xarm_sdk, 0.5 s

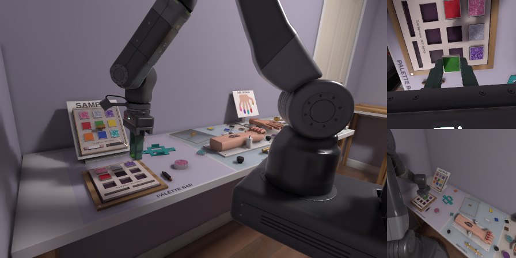R 474 149 74, 3 7 -100, 95 -31 0, 29. Base. Camera 3 514 318, 56 -78 -27, -80 -59 5
arm.set_servo_cartesian([473.6, 149.0, 74.2, 179.8, -4.6, 71.9])
arm.set_gripper_position(223)
base.move(0.0, 0.0, 0.0)

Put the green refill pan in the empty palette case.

arm.set_servo_cartesian([496.9, 187.9, 40.7, 180.1, -5.1, 72.6])
arm.set_gripper_position(178)
base.move(0.0, -0.1, 0.0)
